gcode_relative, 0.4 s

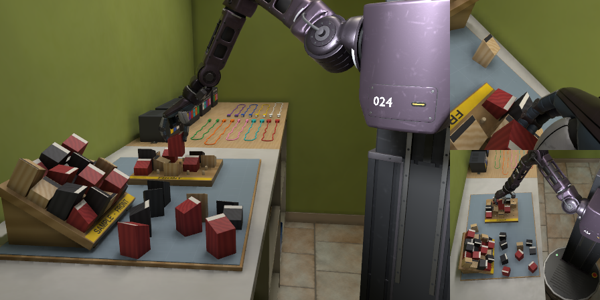R 109 -624 123, 0 1 -100, 59 -81 0, 34, tips 12 15 104, 20 62 105, 6 62 105, -8 35 47, -18 35 43. Base. Camera 877 276 393, -71 -66 -25, -67 74 -2

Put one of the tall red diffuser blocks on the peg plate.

G91 G1 X-1.5 Y-3.1 Z-2.0 A-0.2 B0.3 C-1.3 S19.2
M100 (thumb) 1.0 0.0 0.0
M100 (ring) -0.9 0.9 0.2
